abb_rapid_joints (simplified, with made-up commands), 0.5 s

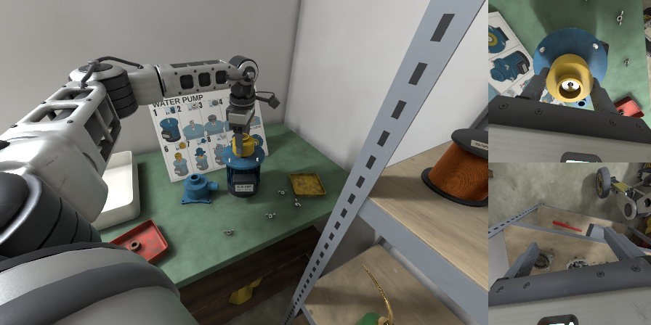R joints 45 135 -119 133 67 -24 3, 13 -457 46, 0 0 -100, 0 100 0, 110. L joints 94 58 -94 81 -87 89 -44, 497 375 188, 0 0 -100, -91 -41 0, 67. Torso joints 434. Base. Head 39 39. Camera 107 54 519, 60 49 -63, 63 -78 0
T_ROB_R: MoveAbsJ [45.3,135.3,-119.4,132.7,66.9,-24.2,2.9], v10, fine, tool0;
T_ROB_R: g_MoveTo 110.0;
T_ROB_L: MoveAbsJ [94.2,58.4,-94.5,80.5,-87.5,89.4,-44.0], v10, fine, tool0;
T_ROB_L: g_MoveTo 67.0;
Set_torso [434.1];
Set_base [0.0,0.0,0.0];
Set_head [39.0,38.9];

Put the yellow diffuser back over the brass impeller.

T_ROB_L: MoveAbsJ [93.0,58.4,-94.7,80.5,-87.9,88.2,-44.0], v30, fine, tool0;
T_ROB_L: g_MoveTo 87.9;
Set_base [-0.2,0.0,0.0];
